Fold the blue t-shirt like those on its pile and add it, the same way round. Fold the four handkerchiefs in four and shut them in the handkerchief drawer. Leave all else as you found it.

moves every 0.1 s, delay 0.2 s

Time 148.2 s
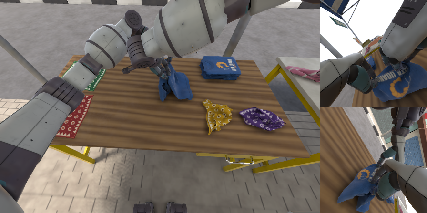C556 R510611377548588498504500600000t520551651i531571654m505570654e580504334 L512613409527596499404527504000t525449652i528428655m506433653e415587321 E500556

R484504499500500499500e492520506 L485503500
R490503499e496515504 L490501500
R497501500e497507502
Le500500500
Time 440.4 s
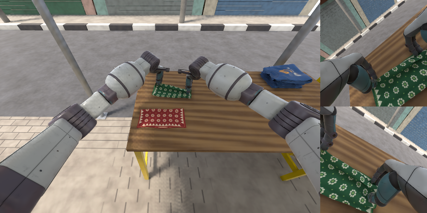C548 R554644426497599487517513598036t521530653i530587655m506587655e616583312 L502637434500600500479500402000t522447651i530430653m506433652e424596319 E500548

R503502507499500500500i500501500
R503502507
R503502507
R503502507
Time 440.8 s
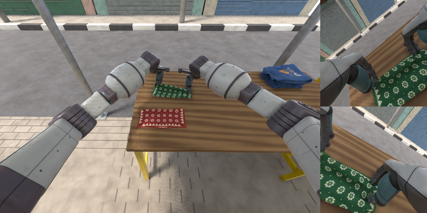C548 R555645428497599486516514598036t521530653i530586654m506587655e615583313 L502637434500600500479500402000t522447651i530430653m506433652e424596319 E500548

R503502507499501500500
R503502507
R503502508i499504501
R504502508499500500500
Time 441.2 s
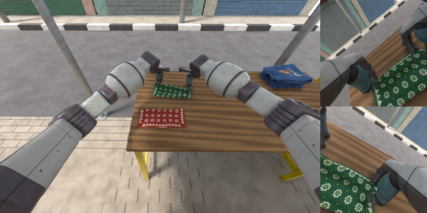C548 R556645431497599486517514598035t521530653i530584654m506587655e613583314 L502637434500600500479500402000t522447651i530430653m506433652e424596319 E500548

R504502507i499505501
Ri500506501
hold
Ri500506502
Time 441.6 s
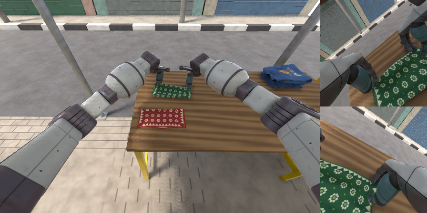C548 R556645434496599485516516597035t521530653i529584654m506587655e610582316 L502637434500600500479500402000t522447651i530430653m506433652e424596319 E500548

Ri500506502
hold
Ri500506501
Ri500506501
R502503502
R502503504
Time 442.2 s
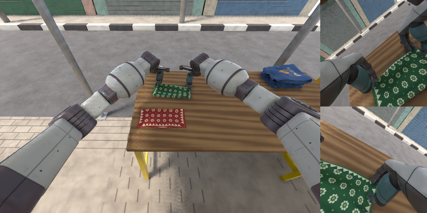C548 R556644434496599485516515597036t521530653i530585655m506587655e610582316 L502637434500600500479500402000t522447651i530430653m506433652e424596319 E500548

R502503507i499507500
R502502508
R502503508
R502502507
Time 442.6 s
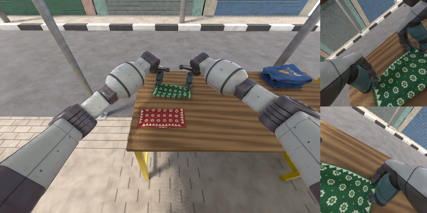C548 R557644436496599485516515597036t521530653i530586655m506587655e609582317 L502637434500600500479500402000t522447651i530430653m506433652e424596319 E500548

R502502507
R502502508i500505501
R501502508
R502502508
